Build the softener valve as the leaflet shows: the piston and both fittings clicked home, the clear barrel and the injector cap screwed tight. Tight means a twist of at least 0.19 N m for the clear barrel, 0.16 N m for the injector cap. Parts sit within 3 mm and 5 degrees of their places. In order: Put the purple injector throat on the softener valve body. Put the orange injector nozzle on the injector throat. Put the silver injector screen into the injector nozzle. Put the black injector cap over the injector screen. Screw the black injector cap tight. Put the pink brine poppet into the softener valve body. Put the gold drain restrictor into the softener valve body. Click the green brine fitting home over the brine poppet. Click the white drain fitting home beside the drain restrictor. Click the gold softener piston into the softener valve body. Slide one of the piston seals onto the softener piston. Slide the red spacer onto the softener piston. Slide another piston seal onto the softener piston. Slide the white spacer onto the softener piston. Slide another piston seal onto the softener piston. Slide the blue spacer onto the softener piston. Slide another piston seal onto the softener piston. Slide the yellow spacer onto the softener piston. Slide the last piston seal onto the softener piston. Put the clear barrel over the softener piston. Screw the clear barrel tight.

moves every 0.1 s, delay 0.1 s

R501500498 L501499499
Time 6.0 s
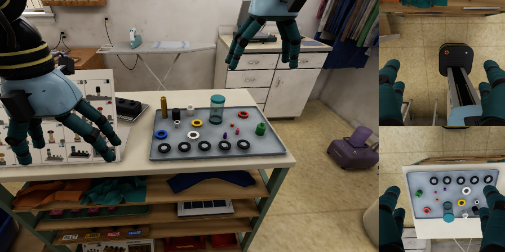C537 R539532350500600500400500496112t519434631i519566631m481566631r481434631e560508282 L450554303500600500600500505112t519566631i519434631m481434631r481566631e393513254 E497538

R501498498 L501498499
R501493498e499495502 L501493499e501493501
R500486498e499487501 L500485499e500486501
R500477499e498479502 L500477498e500478501
R501470498e496476503 L500470498e501473501
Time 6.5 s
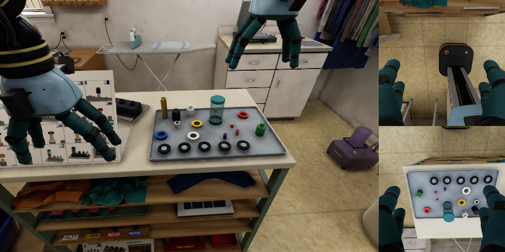C537 R539532349500600500400500495112t519434631i519566631m481566631r481434631e559507282 L450553303500600500600500505112t519566631i519434631m481434631r481566631e393512254 E497538

R501466498e492477505 L501466498e502471501
R501467498e493477504 L501467499e502471501
R501470499e495476503 L501470499e502472501
R500473499e498474502 L501472499e501472501
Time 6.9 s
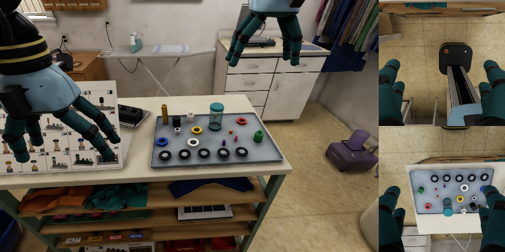C537 R539530349500600500400500496112t519434631i519566631m481566631r481434631e558508283 L450552303500600500600500505112t519566631i519434631m481434631r481566631e393511254 E497538

R500473499e500473501 L500473499e500472501
R500472498e500473501 L500471499e500472501
R501471498e499473502 L500471499e501472501
R501471498e499474501 L501471499e501472501
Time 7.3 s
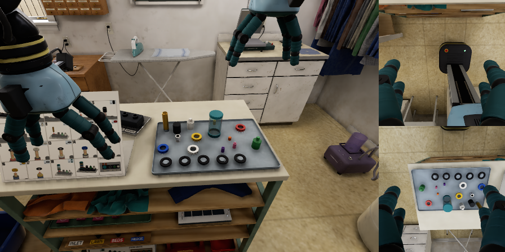C537 R539531350500600500400500495112t519434631i519566631m481566631r481434631e558508283 L450552303500600500600500505112t519566631i519434631m481434631r481566631e393512254 E497538

R501472498e499474501 L501472499e501472501
R501473498e499474501 L501472499e501472501
R501475498e501473500 L501474498e500473501
R501479498e505471498 L501479498e499474501
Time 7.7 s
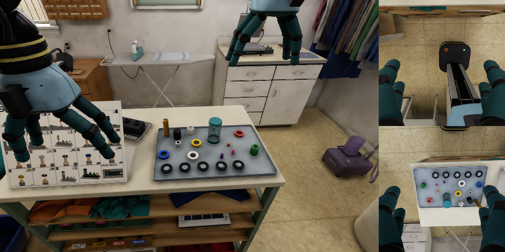C537 R539531350500600500400500495112t519434631i519566631m481566631r481434631e558508283 L450552303500600500600500505112t519566631i519434631m481434631r481566631e393511254 E497538

R501487498e505479499 L501486498e499482501
hold
hold
hold
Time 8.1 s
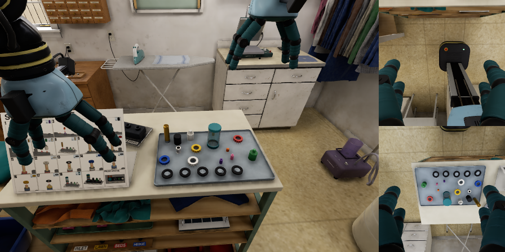C537 R539533350500600500400500496112t519434631i519566631m481566631r481434631e560508283 L450554303500600500600500505112t519566631i519434631m481434631r481566631e393513254 E497538

L500499499
B500498501
B501494503
B502487506
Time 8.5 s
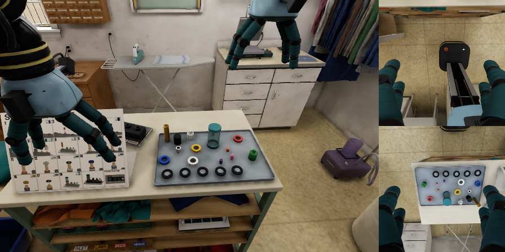C537 R539532350500600500400500496112t519434631i519566631m481566631r481434631e561508282 L450554303500600500600500505112t519566631i519434631m481434631r481566631e394513253 E497538

B503480509
R505500499 B504474513
B505468516
B506462519
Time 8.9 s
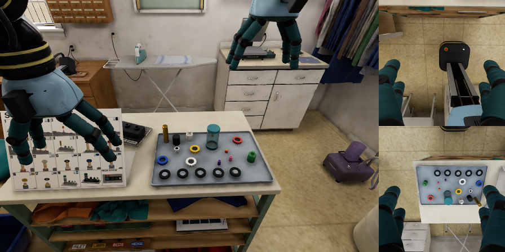C537 R539532350500600500400500496112t519434631i519566631m481566631r481434631e562508283 L450554303500600500600500505112t519566631i519434631m481434631r481566631e396513254 E497538

B507456521
B508451523
B509447526
B510443528
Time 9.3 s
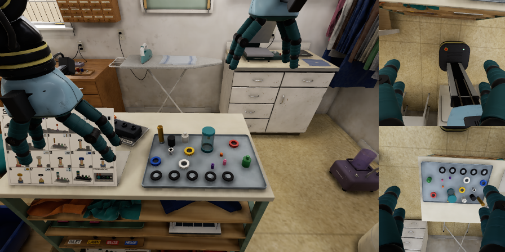C537 R539532350500600500400500496112t519434631i519566631m481566631r481434631e563508284 L450554303500600500600500505112t519566631i519434631m481434631r481566631e396513253 E497538

B511439530
B511436531
B512433532
B512431533
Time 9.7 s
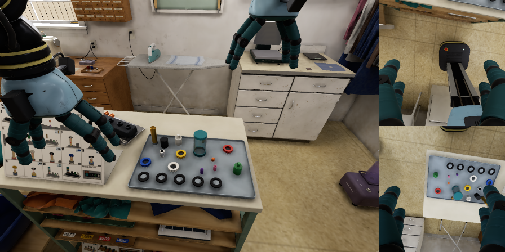C537 R539532350500600500400500496112t519434631i519566631m481566631r481434631e563508284 L450554303500600500600500505112t519566631i519434631m481434631r481566631e396513253 E497538

B513430535
B513429535
B512429535
B512430534
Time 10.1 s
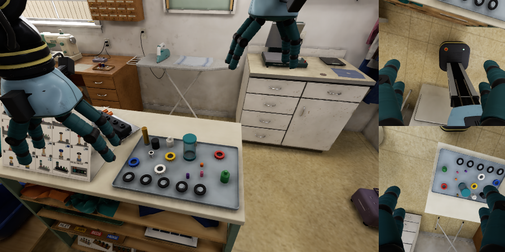C537 R539532350500600500400500495112t519434631i519566631m481566631r481434631e562509284 L450554303500600500600500505112t519566631i519434631m481434631r481566631e396513253 E497538

B512431534
B512432533
B512435532
B511438530
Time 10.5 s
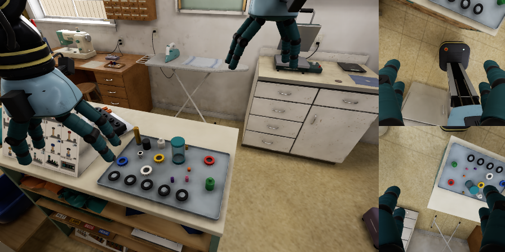C537 R539532350500600500400500496112t519434631i519566631m481566631r481434631e562508284 L450554303500600500600500505112t519566631i519434631m481434631r481566631e396513253 E497538

B510441528
B509445527
B509450525
B508455522
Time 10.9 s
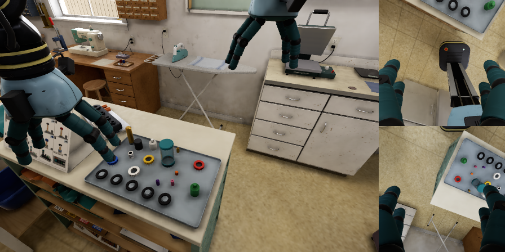C537 R539532350500600500400500495112t519434631i519566631m481566631r481434631e561508283 L450554303500600500600500505112t519566631i519434631m481434631r481566631e394513253 E497538

L498500499 B506460519
B505465517
B504471514
B504478511
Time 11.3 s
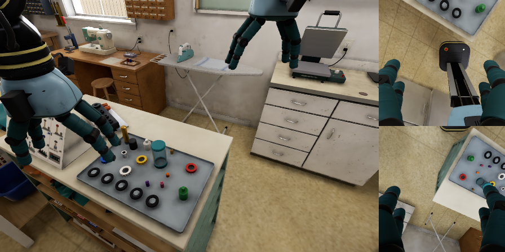C537 R539532349500600500400500495112t519434631i519566631m481566631r481434631e560508283 L450554303500600500600500505112t519566631i519434631m481434631r481566631e394513253 E497538

B502485507
B501491504
hold
B501497502
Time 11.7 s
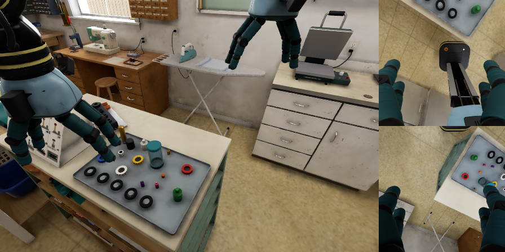C537 R539532349500600500400500495112t519434631i519566631m481566631r481434631e559508282 L450554303500600500600500505112t519566631i519434631m481434631r481566631e392513253 E497538

B502494504
B504490508
B505487510
B506483513
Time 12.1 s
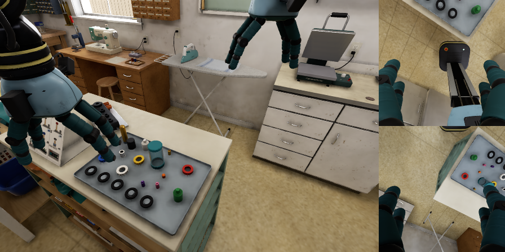C537 R539532350500600500400500495112t519434631i519566631m481566631r481434631e561509283 L450554303500600500600500505112t519566631i519434631m481434631r481566631e395513254 E497538

B506479515
B508475518
B509471520
B511468523
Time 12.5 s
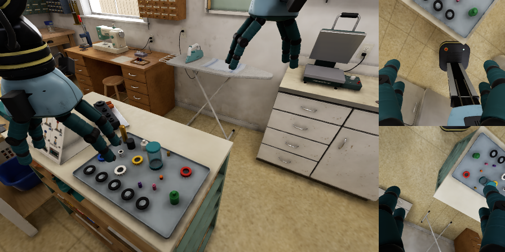C537 R539532350500600500400500496112t519434631i519566631m481566631r481434631e561508284 L450554303500600500600500505112t519566631i519434631m481434631r481566631e395513254 E497538

B512465525
B513462528
B514459530
B515456532
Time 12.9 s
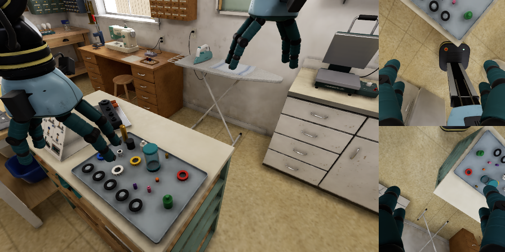C537 R539532350500600500400500495112t519434631i519566631m481566631r481434631e561508284 L450554303500600500600500505112t519566631i519434631m481434631r481566631e395513253 E497538

B516452534
B517449537
B518447539
B519445540
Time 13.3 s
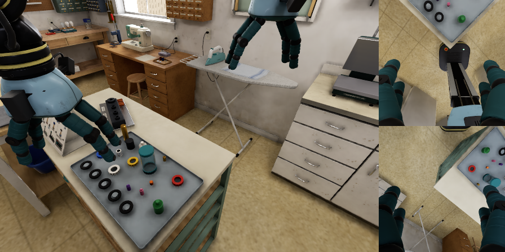C537 R539532350500600500400500495112t519434631i519566631m481566631r481434631e562508285 L450554303500600500600500505112t519566631i519434631m481434631r481566631e396513253 E497538

B520443541
B521440543
B522438545
B523436547
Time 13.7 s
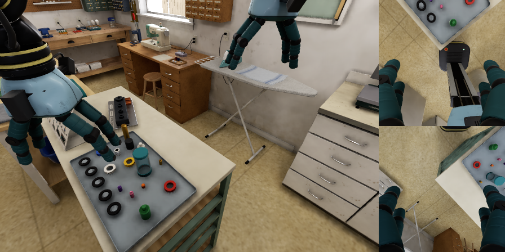C537 R539532350500600500400500495112t519434631i519566631m481566631r481434631e562509285 L450554303500600500600500505112t519566631i519434631m481434631r481566631e396513253 E497538

B524434548
B524433549
B525432550
B525430551
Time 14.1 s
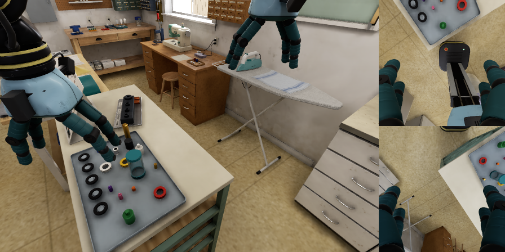C537 R539532350500600500400500495112t519434631i519566631m481566631r481434631e562509285 L450554303500600500600500505112t519566631i519434631m481434631r481566631e396513253 E497538

B525429551
B526429552
B527428553
B526427553
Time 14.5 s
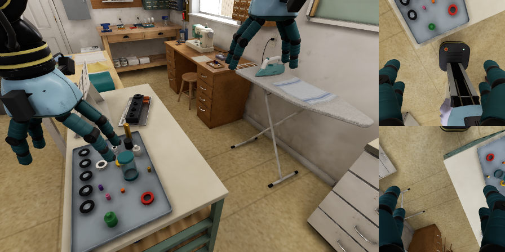C537 R539532350500600500400500495112t519434631i519566631m481566631r481434631e562509286 L450554303500600500600500505112t519566631i519434631m481434631r481566631e396513254 E497538

B526427553
B527427553
B527427553
B526427553
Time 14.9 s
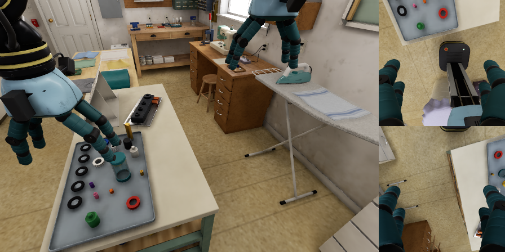C537 R539532350500600500400500495112t519434631i519566631m481566631r481434631e562509286 L450554303500600500600500505112t519566631i519434631m481434631r481566631e396513253 E497538

B526428553
B526428553
B526429552
B525430551
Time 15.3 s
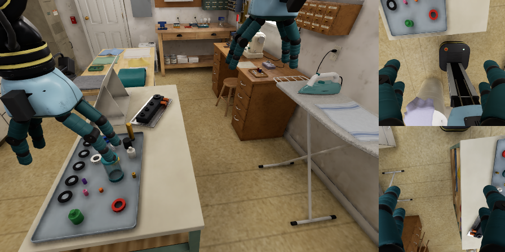C537 R539532350500600500400500495112t519434631i519566631m481566631r481434631e562509285 L450554303500600500600500505112t519566631i519434631m481434631r481566631e396513253 E497538

B524432549
B524433549
B524434548
B523436547
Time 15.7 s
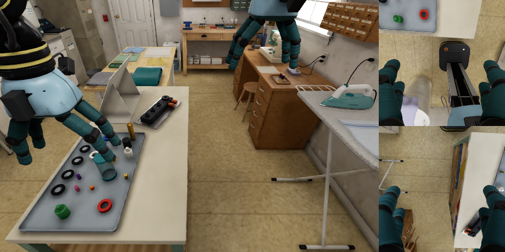C537 R539532350500600500400500496112t519434631i519566631m481566631r481434631e561508285 L450554303500600500600500505112t519566631i519434631m481434631r481566631e396513253 E497538

B522438545
B521440543
B520442542
B519445540
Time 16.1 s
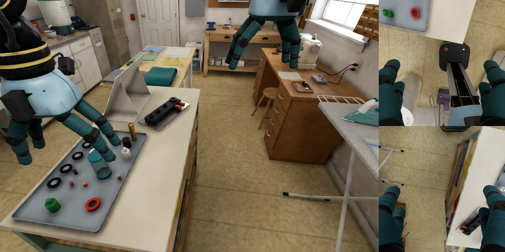C537 R539532350500600500400500495112t519434631i519566631m481566631r481434631e561508284 L450554303500600500600500505112t519566631i519434631m481434631r481566631e395513253 E497538

B518447539
B518450537
B517452534
B515455532
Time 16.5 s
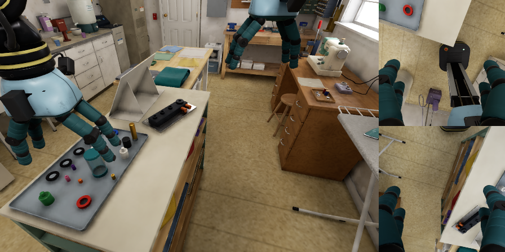C537 R539532350500600500400500496112t519434631i519566631m481566631r481434631e561508284 L450554303500600500600500505112t519566631i519434631m481434631r481566631e395513253 E497538

B514458530
B513462528
B512465525
B510468523
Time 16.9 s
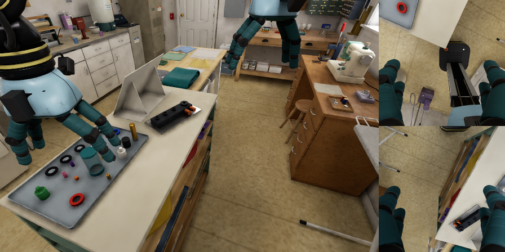C537 R539532349500600500400500496112t519434631i519566631m481566631r481434631e560508283 L450554303500600500600500505112t519566631i519434631m481434631r481566631e394513253 E497538

B509472521
B508475518
B507479515
B506482513
